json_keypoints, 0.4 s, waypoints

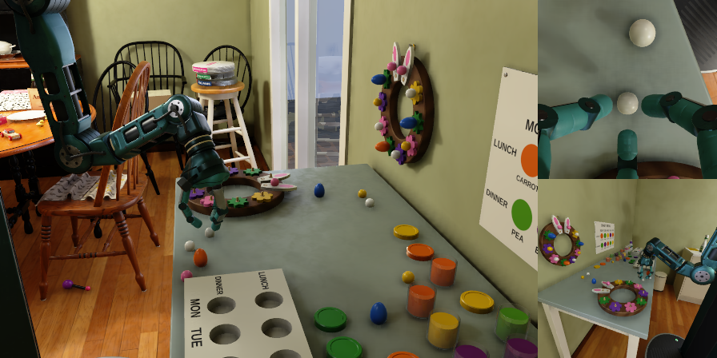R 318 -240 39, 0 0 -100, -17 99 0, 30, tips 0 -24 152, 20 12 152, -20 12 152. Base. Camera -44 -1158 521, 45 81 -37, 87 -50 -2
{"arm": {"points": [318.4, -239.9, 159.2, 322.4, -264.8, 39.2, 313.7, -215.1, 39.2], "thumb": [0.0, -23.9, 152.2], "index": [20.0, 11.5, 152.1], "middle": [-20.5, 11.8, 152.3]}, "base": [0.0, 0.0, 0.000]}

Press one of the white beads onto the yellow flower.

{"arm": {"points": [318.7, -239.4, 138.3, 322.8, -264.4, 18.3, 314.2, -214.8, 18.3], "thumb": [0.0, -24.0, 152.2], "index": [20.3, 11.4, 152.2], "middle": [-20.3, 11.4, 151.8]}}
